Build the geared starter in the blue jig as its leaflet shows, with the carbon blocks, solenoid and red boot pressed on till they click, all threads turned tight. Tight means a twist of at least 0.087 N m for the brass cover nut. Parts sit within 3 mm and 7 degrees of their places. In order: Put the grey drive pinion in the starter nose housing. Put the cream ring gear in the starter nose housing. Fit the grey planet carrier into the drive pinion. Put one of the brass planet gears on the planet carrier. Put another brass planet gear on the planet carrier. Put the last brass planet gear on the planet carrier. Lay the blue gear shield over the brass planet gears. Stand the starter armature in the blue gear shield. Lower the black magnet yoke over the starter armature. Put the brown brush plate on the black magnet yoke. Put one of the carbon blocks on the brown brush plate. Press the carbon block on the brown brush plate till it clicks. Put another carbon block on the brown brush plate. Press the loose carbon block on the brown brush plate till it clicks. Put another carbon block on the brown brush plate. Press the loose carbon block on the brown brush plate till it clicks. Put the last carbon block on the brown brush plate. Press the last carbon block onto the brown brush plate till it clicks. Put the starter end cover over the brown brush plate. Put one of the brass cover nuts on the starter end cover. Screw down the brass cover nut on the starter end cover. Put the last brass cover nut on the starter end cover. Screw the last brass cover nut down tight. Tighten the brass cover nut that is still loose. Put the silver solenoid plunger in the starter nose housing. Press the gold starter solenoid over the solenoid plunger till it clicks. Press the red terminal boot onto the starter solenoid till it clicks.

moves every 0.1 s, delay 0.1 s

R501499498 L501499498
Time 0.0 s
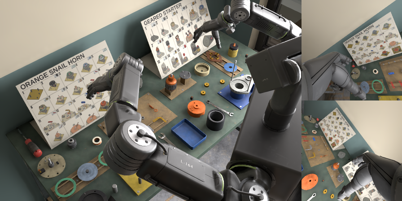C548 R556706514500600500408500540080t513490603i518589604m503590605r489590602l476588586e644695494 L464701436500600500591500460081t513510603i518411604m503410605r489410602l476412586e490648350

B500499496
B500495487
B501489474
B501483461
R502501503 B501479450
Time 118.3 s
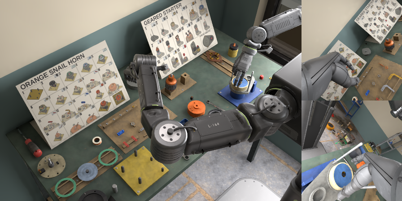C548 R600759519492600506452501412080t513489603i520588605m505590605r492534555l482533549e681689547 L488720471500600500544500410014t513479604i513442606m505463562r492466555l482467549e513681377

R500471500
R498453500500501500500
R493444500500502500500t500501500i500499500m500499500l501499501e500477500 Le500500502
R477447501499506499500e486477503
R460458502498510499500t500503501i500498501m500497500e466478505
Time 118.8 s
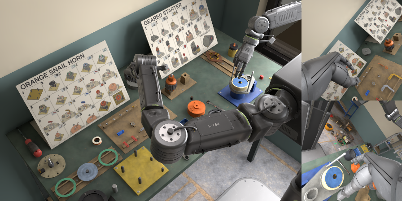C548 R597742519493600506450502414080t513490603i520585605m505589605r492534555l482533550e682682547 L488720471500600500544500410014t513479604i513442606m505463562r492466555l482467549e513681377

R444475503498515499500t500504501i500498500m500495500
R436488504498517499500t500507501i500498500m500495500
R433496504498518499500t500507501m500495500
R432499504498518499500t500506500i500497499m500495500
R432499504498518500500t500505500i500497500m500495500e438494493
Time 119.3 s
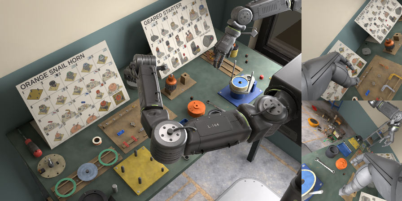C548 R571736521497600504431501428071t513498605i520582606m505582605r492534555l482533550e659678549 L488720471500600500544500410014t513479604i513442606m505463562r492466555l482467549e513681377

R432499504499518500500t500506500i500495500m500493500e439495489
R432500505499519500500i500495500m500495500e439497485
R432500505499519500500t500507500i500493500m500493500
R432502505499519500500t500504500i500490500
R434506505499518500500t500504500i500496500m500495500
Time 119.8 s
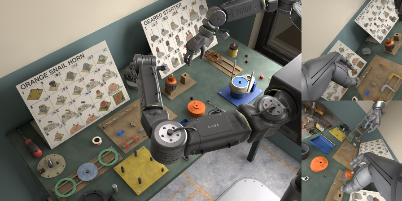C548 R542735523500600501414501448054t513506605i520573606m505573605r492534555l482533550e633677542 L488720471500600500544500410014t513479604i513442606m505463562r492466555l482467549e513682377

R442520504499516500500t500504500i500496500m500495500
R454533503500513501500i500497500m500495500
R472540502500509501500t499500500i500501500m500499500e470527481
R487537501t500504500i500497500m500498500l500500499e482521487
R497525501t500501500i500499500l500501500e492513493
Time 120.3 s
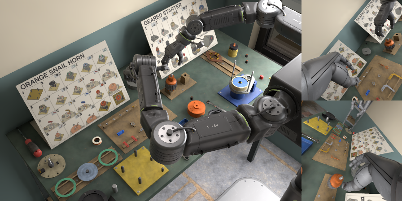C548 R523747524501600499407501464047t512509605i520569606m505569605r492534555l482533550e616686532 L487721471500600500544500410014t513479604i513442606m505463562r492466555l482467549e513681377

Rt500503500m500498500e497509497 Le499502503
Rt500508499i500496499m500495499r500500498l500500499
Rt500501500i500499500m501500500r500500501l500499500
Rt500499500m500501500r500500501
Ri500502500r500500501l500500501
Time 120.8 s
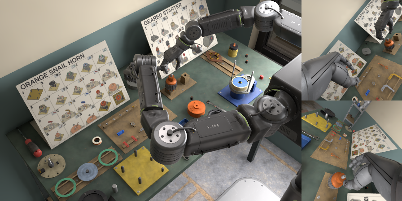C548 R523751524500600500407500464038t513515604i520566605m505565605r492534555l482533550e616687532 L488720471500600500544500410014t513479604i513442606m505463562r492466555l482467549e513682377

R502504500
R501512500
R501520500
R501526499
R502525500
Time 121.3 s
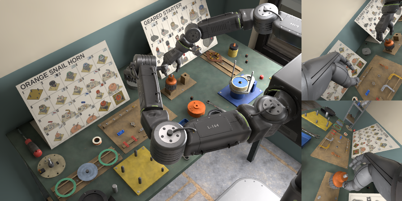C548 R523756524500600500407500464043t512512605i520567605m505567605r492534556l482533550e615692531 L488720471500600500544500410014t513479604i513442606m505463562r492466555l482467549e513682377

R502521500
R502513500
R502506499
hold
hold
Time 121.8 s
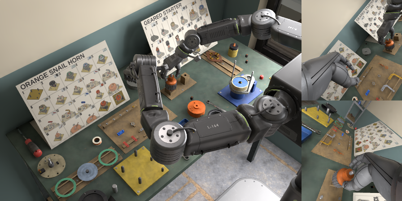C548 R523762524500600500407500464043t512512605i520567605m505567605r492534556l482533550e614696530 L488720471500600500544500410014t513479604i513442606m505463562r492466555l482467549e513682377

Rt500506500i500495500m500495500
hold
Ri500495500m500495500
Rt500505500i500495500m500495500
Rt500504500i500495500m500495500
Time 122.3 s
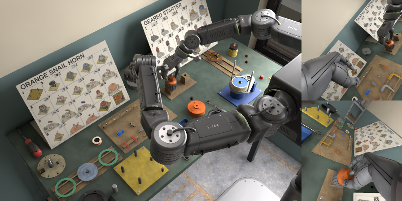C548 R523762524500600500407500464031t513518605i520562605m505562605r492534556l482533550e614696530 L488720471500600500544500410014t513479604i513442606m505463562r492466555l482467549e513682377

Rt500504500i500495500m500495500
Rt500504500i500495500m500495500
Rt500500499i500495500m500495500
Ri500495500m500495500
Rt500505499i500499499m500498499
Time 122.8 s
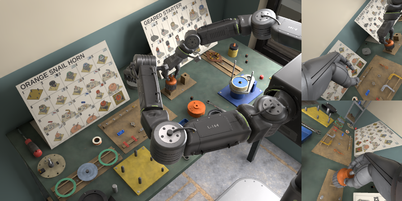C548 R523762524500600500407500464023t512519604i520555606m505555606r492534556l482533550e614696530 L488720471500600500544500410014t513479604i513442606m505463562r492466555l482467549e513682377

Rt501516497i499495499m500495498r500500498l500500498
Rt502525493i499492497m500492496l501500498
Rt503525492i498490497m500490496r500500497
Rt502521493l501500498
Rt502517495i498491498m500491497r500500498
Rr500500498l500500498
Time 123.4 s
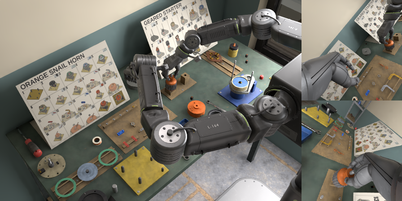C548 R523762524500600500407500464020t512523604i520555605m505555605r492534553l483533548e614696530 L488720471500600500544500410014t513479604i513442606m505463562r492466555l482467549e513682377

Rr500500498l500500498
Rr500500498
R501497500
R501486500r500500498l500501498
R501471500e501482503
R502451500t502520494i499490497m499490496r500501498e505469506
R503435500t502522493i499489496m499489495l500501499e505462506
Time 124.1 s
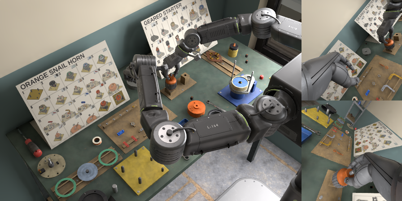C548 R523760524501600500407501464020t513522605i520555606m505555606r492534549l482534544e615694531 L487721471500600500544500410014t513479604i513442606m505463562r492466555l482467549e513682377

R503429499t503524491i498487495m499488494r500501499e506462504
R503427499r500501499l500501499e504463501
R505428499500499500500e505464500
R510431499500498500500e509465501
R525441497500495500500e522470509
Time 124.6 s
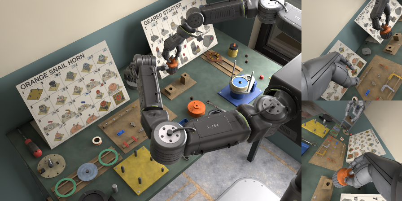C548 R523729524500600500407500464019t514523604i520555605m504554605r492535548l482535543e619674533 L487721471500600500544500410014t513479604i513442606m505463562r492466555l482467549e513682377

R542454496500492500500t501523492r499501499e535474516
R558471495500489500500e547481522
R566484495500487499500
R570493494500487499500
R570496494500486499500
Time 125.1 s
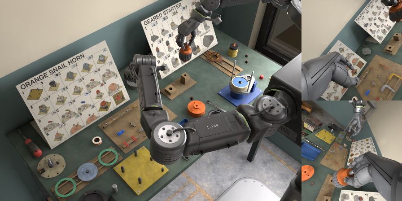C548 R543715523500600501412500452019t513523605i519555605m504554605r491536547l482535543e639666542 L488720471500600500544500410014t513479604i513442606m505463562r492466555l482467549e513682377

R570497493499486499500e555503515
R570497493499486498500
R570498493499486498500
R570498494500486498500
R570499494500486499500t500523492i499487496
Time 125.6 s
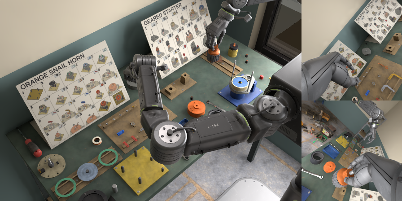C548 R569715521500600501422501437019t513523605i519555605m504554605r491536547l482535543e659667547 L488721471500600500544500410014t513479604i513442606m505463562r492466555l482467549e513682377

R569502494500486499500e556510497
R563514494499488498500
R553529495499489498500
R535545496
R519554497500496499500
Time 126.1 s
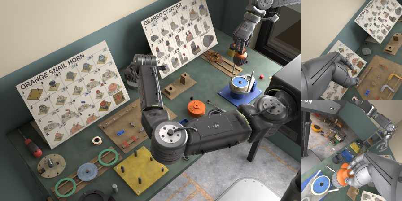C548 R598721518501600501436502423019t512523605i521554605m504554605r491536547l482535543e684675546 L488720471500600500544500410014t513479604i513442606m505463562r492466555l482467549e513682377

R508551498e500518502
R503540498e495512502
R502522499
R502509499
hold
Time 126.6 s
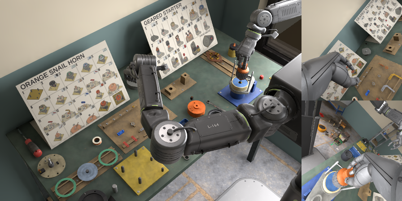C548 R601739518502600501438502422019t512523605i521554605m504554605r491536547l482535543e684681547 L488721472500600500544500410014t513479604i513442606m505463562r492466555l482467549e513682377

R501498499
hold
hold
hold
Rt503524491m501489495
R501497498
